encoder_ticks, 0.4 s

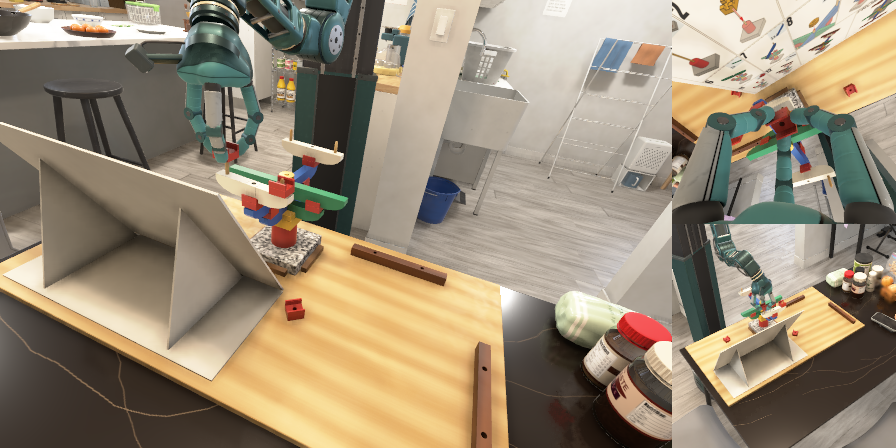R joints 36 16 100 25 -84 147, 463 -213 253, 1 2 -100, -100 -5 -1, 25, tips 0 -22 152, 15 9 150, -20 11 152. Torso joints 831. Base. Camera 955 -104 444, -83 13 -54, 8 99 12
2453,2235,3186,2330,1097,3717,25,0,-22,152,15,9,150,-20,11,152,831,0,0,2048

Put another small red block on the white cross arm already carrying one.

2455,2228,3165,2333,1122,3703,10,-1,-13,148,10,7,148,-10,2,146,831,0,0,2048
